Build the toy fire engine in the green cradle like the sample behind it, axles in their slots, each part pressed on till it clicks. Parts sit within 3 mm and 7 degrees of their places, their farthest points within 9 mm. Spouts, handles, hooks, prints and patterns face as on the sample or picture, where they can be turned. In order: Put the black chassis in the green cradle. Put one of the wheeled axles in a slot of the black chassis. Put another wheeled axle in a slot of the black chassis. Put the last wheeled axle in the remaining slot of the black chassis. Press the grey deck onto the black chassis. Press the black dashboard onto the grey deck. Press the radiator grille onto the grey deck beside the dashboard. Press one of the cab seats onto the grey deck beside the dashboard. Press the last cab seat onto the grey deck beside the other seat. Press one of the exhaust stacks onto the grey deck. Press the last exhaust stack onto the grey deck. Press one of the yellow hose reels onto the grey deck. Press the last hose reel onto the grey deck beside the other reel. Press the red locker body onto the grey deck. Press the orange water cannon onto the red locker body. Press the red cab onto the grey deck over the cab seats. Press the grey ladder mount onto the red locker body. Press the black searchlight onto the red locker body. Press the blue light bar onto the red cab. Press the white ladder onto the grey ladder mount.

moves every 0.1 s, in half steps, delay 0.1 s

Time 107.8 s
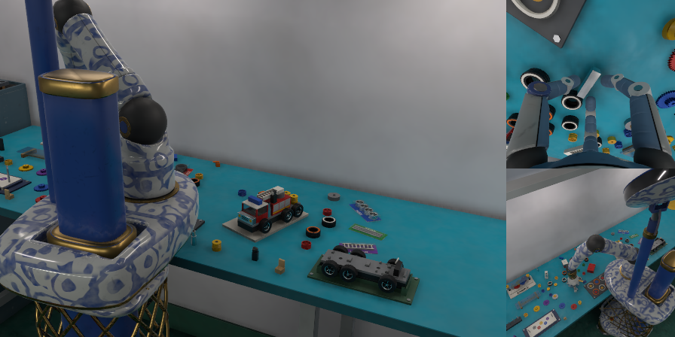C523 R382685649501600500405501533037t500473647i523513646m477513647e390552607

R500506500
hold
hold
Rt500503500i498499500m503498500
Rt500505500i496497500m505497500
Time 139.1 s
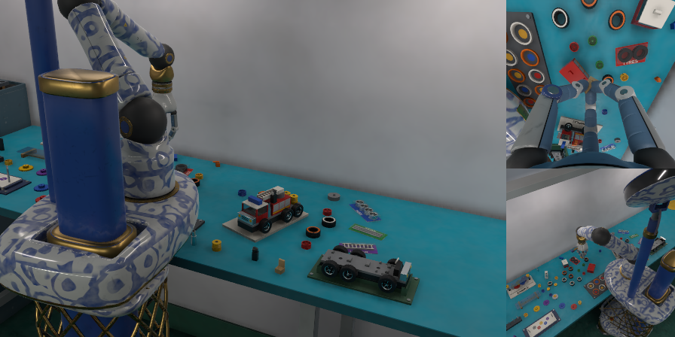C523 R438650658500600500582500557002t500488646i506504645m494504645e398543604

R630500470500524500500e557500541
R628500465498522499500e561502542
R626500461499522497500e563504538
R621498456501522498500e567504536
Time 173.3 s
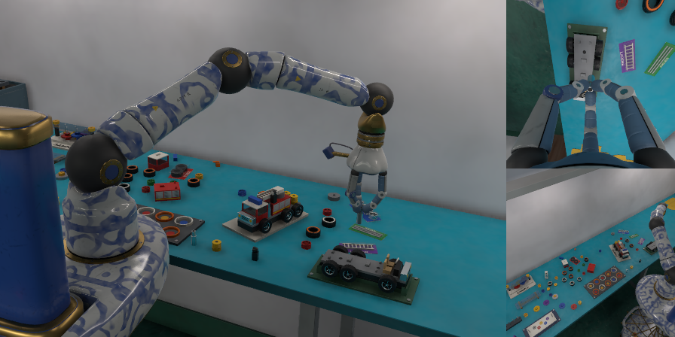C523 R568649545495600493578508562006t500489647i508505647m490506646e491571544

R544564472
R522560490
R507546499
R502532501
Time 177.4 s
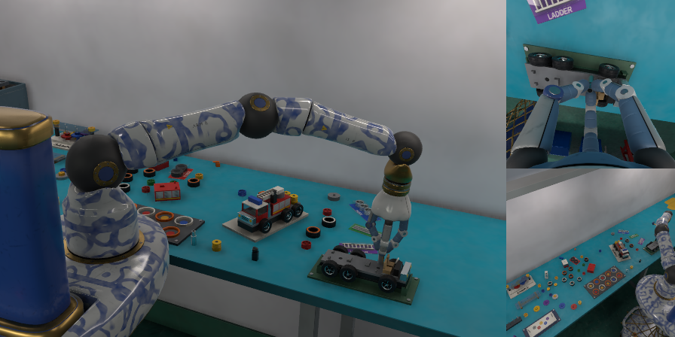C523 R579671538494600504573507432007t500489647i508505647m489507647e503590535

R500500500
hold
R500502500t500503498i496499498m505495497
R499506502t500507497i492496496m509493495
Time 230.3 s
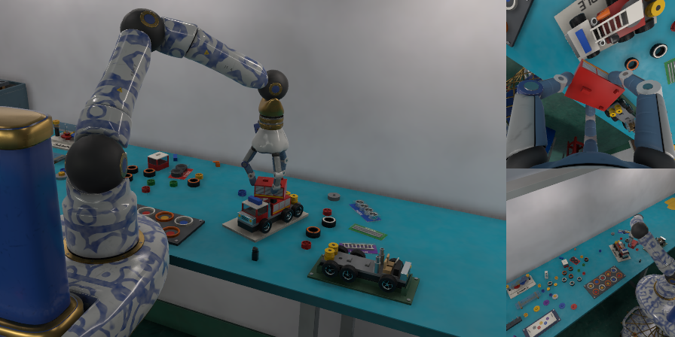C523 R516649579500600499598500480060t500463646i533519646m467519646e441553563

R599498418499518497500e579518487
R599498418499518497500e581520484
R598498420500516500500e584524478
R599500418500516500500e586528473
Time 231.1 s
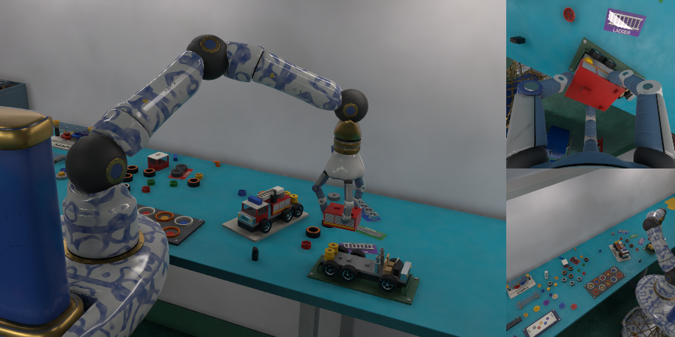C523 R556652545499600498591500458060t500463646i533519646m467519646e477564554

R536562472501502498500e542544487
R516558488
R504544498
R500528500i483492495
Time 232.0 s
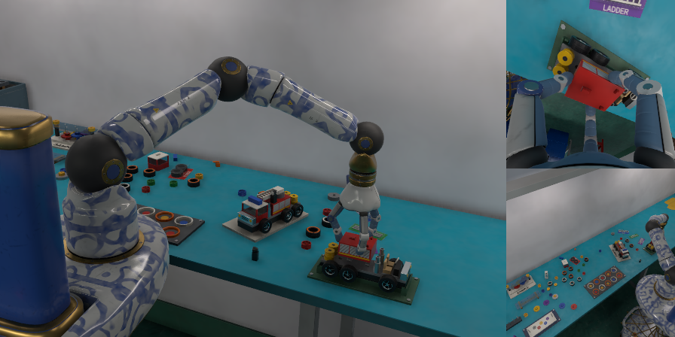C523 R563667540500600498590499457060t500463646i533519646m467519646e488575550

hold
R504502498
R506506494
R506508494
R505508496
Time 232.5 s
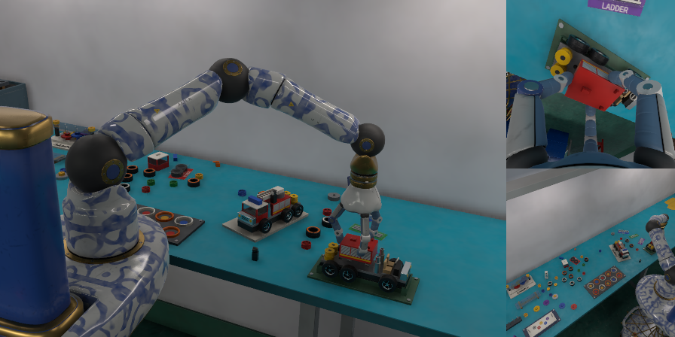C523 R564668539500600498590499457060t500463646i533519646m467519646e489576550

R503508499
R503508499
R503510499
R500514500
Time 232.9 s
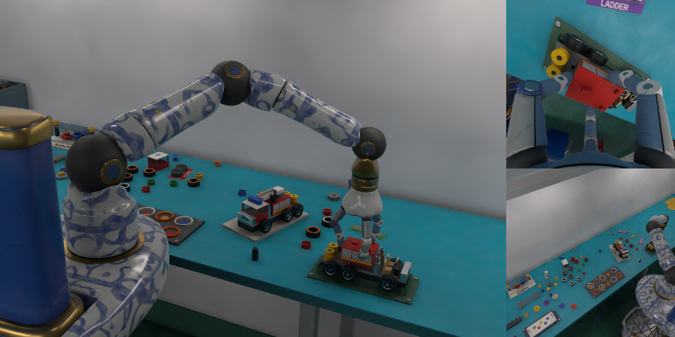C523 R564670539500600498590499457060t500463646i533519646m467519646e490577550

R500514500
R500512500
R500508500
hold
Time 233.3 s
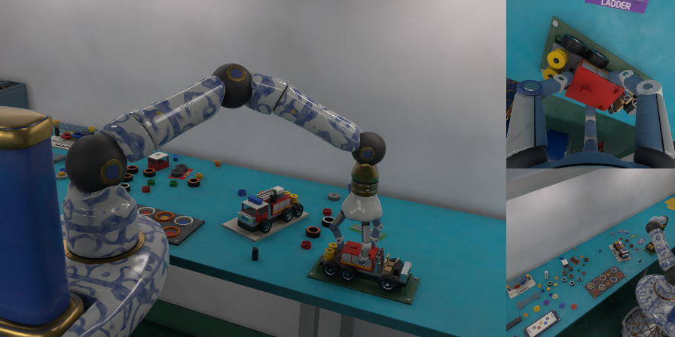C523 R564673539500600498590499457060t500463646i533519646m467519646e490578550

hold
R500508500t500521493i473486489m528486488
R500514500t500531487i461479479m540479478
R501520498t500532486i460479478m541479477
R501524498
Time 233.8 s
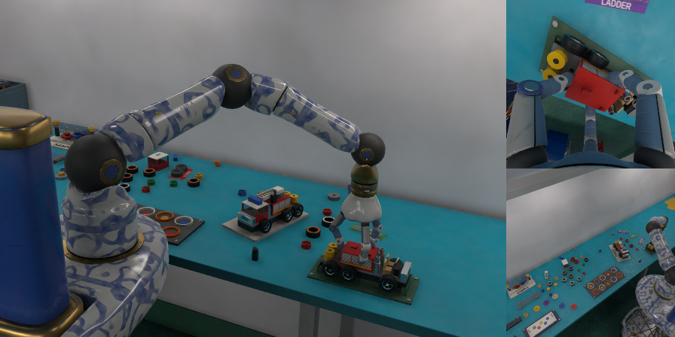C523 R564673539500600499590499457058t500464646i533518645m467519646e490579550

R501528498i461478478m539478478
R503532499
R503532499
hold
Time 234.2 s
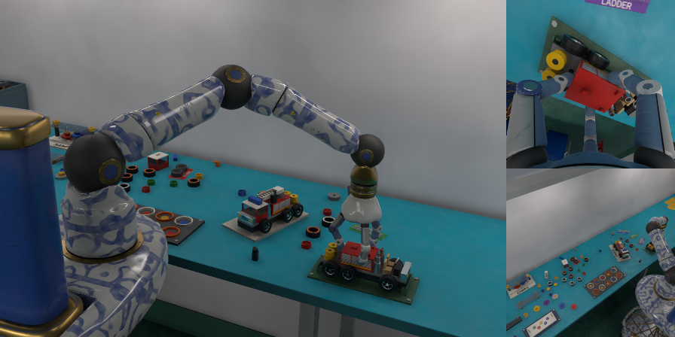C523 R564674539501600499590499457057t500464645i532518645m467518645e491579549

hold
R500522500t500517495i479488493m521488493
R500512500t500500501i499500500m501500500
R501504498t500499500i500501500m500500501
R501500498t500498500i501501500m499501500
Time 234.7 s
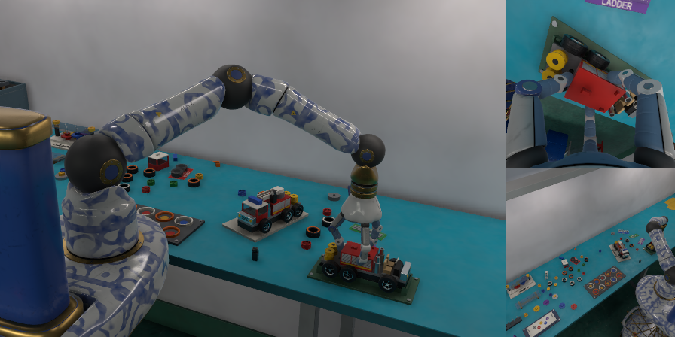C523 R564674539500600499590499457059t500463645i534517645m466518645e491579549

R504498498t500499499i501501500
R506498497t500498500i501502500m499502500
R506498497t500493501i505505501m495505501
Rt500493501i506506501m494506501
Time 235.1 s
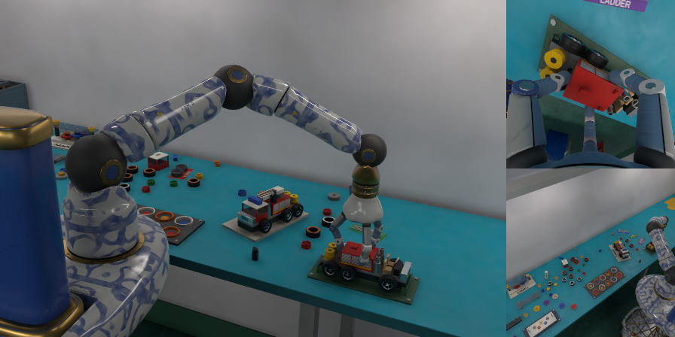C523 R565674539500600498590499457065t500458646i536518645m464519645e491579549

Rt500493501m495504501
Rt500497500i502502500m498502500
Rt500501500
R500490500t500502500
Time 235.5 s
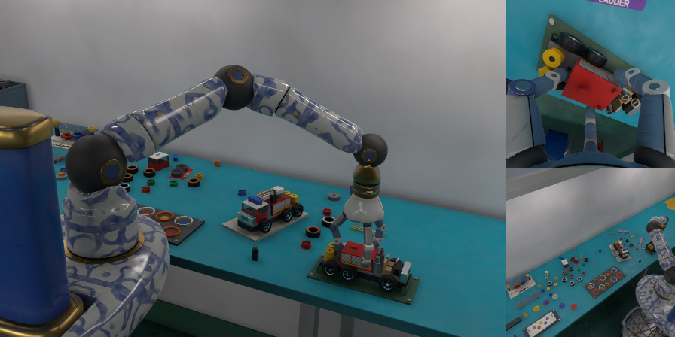C523 R565673538500600498590499457079t500451646i541523646m459523646e491579549

R500478500
R498460499e492484502
R498450496
R495454488
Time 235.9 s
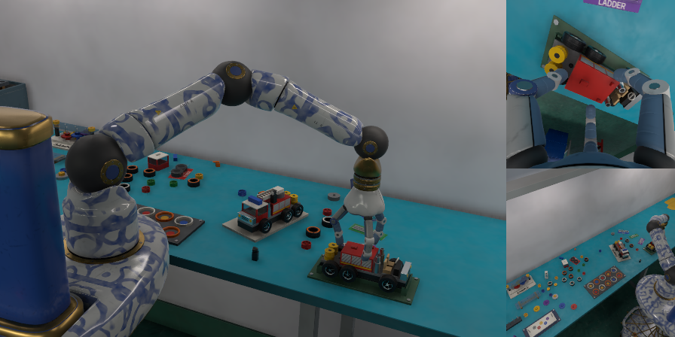C523 R565667538500600499590499457077t500453647i540523646m460524646e490577549

R491468479
R492486482
R494500490
hold
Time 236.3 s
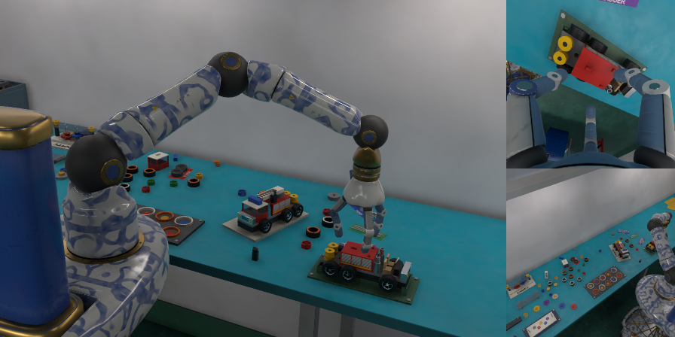C523 R564662535500600499590499457077t500453647i540523646m460524646e488572548

R501504498
hold
R500500500
hold
B503501500
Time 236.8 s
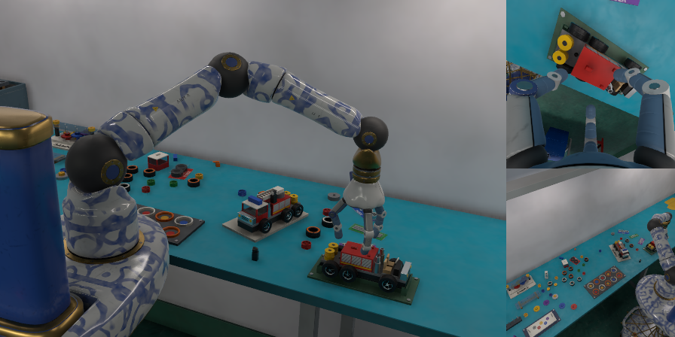C523 R564663535500600498590499457077t500453647i540523646m460524646e489572548

B508502500
B513504500
B519506500
B524508500
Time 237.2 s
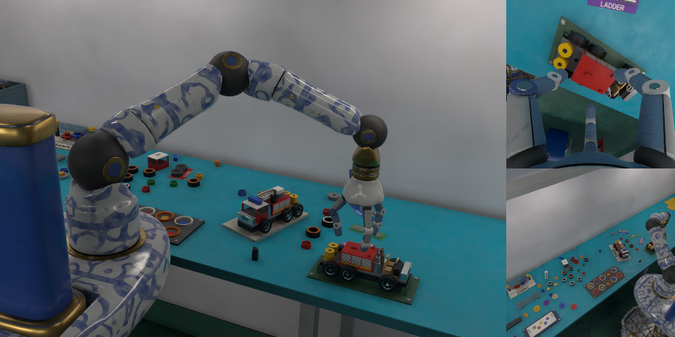C523 R564663539500600499590499457077t500453647i540523646m460524646e489572551

B529509500
B533510500
B537511500
B540513500
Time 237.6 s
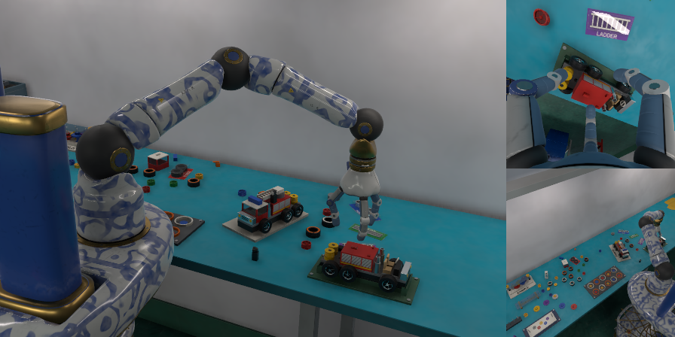C523 R564663552500600499590499457077t500453647i540523646m460524646e489572563

B543514500
B545514500
B546514500
B546514500
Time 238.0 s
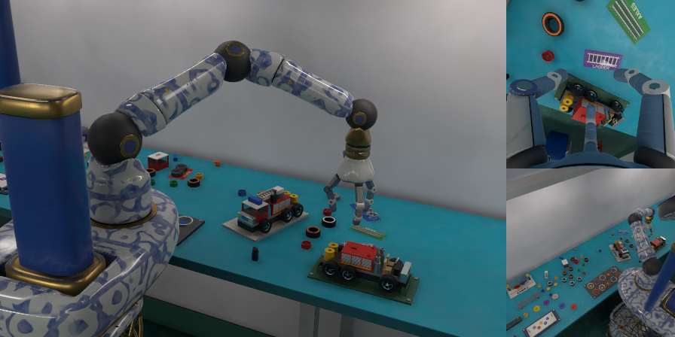C523 R565663571500600498590499457077t500453647i540523646m460524646e490572582

B546514500
B546514500
B545514500
B542513500
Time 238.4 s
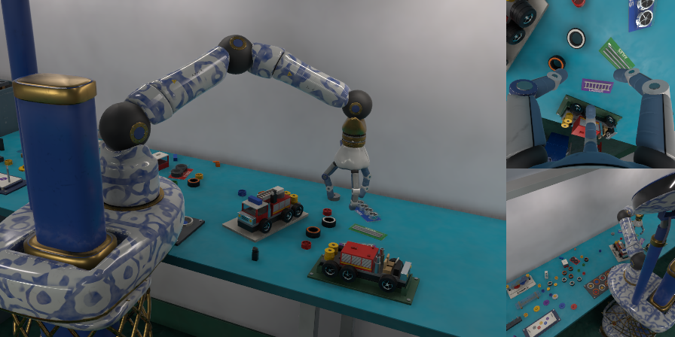C523 R566663592500600498590499457077t500453647i540523646m460524646e491572602

B538512500
B535511500
B531510500
B527509500
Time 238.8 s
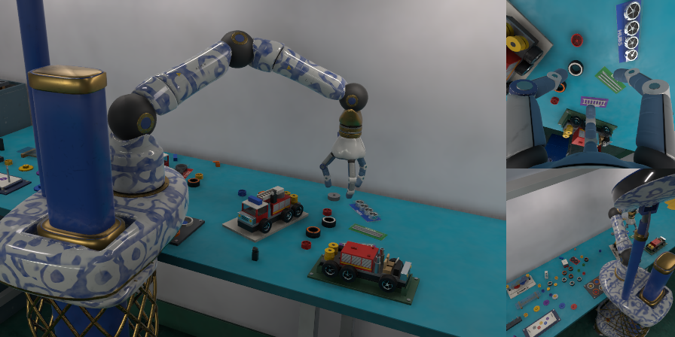C523 R567663608500600498590499457077t500453647i540523646m460524646e491572620

B522507500
B517505500
B511503500
B506502500
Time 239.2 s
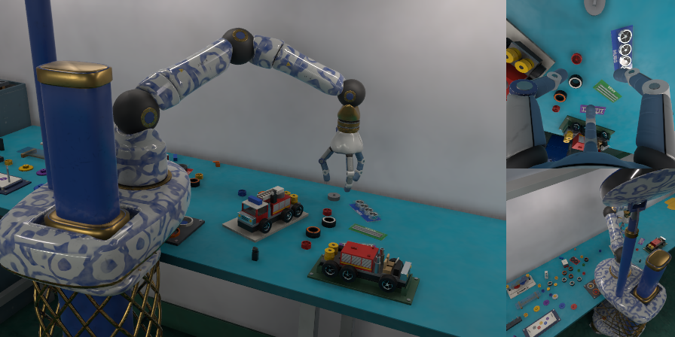C523 R567663617500600498590499457077t500453647i540523646m460524646e491572630

hold
hold
hold
R499486502t500504500i497498500m503498500
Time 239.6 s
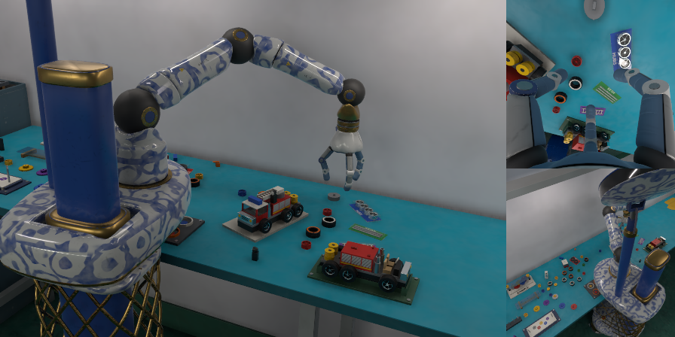C523 R567663618500600498590499457077t500453647i540523646m460524646e492572631

R493472505t500509500i492495500m508495500
R474466522500498500500t500512500i490494500m510494500
R452470544500496500500t500512500i490494500m510494500
R429480568498484499500t500512500i490494500m510494500
